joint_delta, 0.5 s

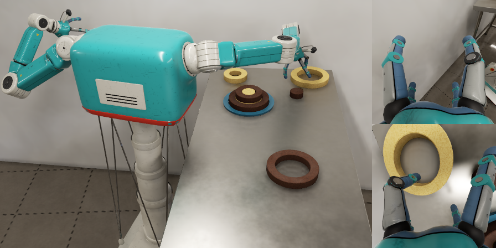R joints 59 63 -60 60 72 -74 -122, 574 -543 73, 17 -20 -96, -65 71 -27, 95, tips 0 -42 123, 96 0 108, 0 66 123, -96 0 109. L joints -25 52 63 140 -86 79 -73, 294 450 289, 79 -28 -55, -14 -95 29, 126, tips 0 73 123, 73 0 123, 0 -73 123, -73 0 123. Torso joints 496. Base. Camera -1159 -690 962, 75 32 -57, 35 -93 -7

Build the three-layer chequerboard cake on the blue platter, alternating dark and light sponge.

R495490496489491510505483t500501500i499500500m500483499r500500500 B500500500
